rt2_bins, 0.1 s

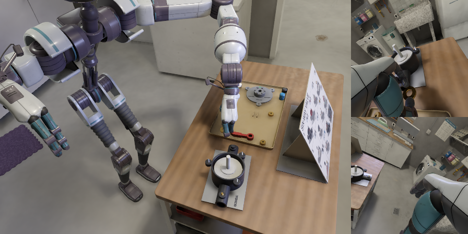R 496 -455 1293, 0 0 -100, 100 0 0, 119, tips 21 -14 152, 30 130 154, 6 130 155. L 683 134 889, -6 -5 -100, -64 77 1, 17, tips 24 -31 134, 26 -82 135, 9 -55 81. Base. Camera 1124 -569 1795, -52 49 -69, 76 64 -12

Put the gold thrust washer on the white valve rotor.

0 128 128 128 128 128 128 0 128 128 128 128 128 128 128 128 128 138 115 136 128 128 128 225 128 128 128 128 128 128 128 128 128 128 128 128
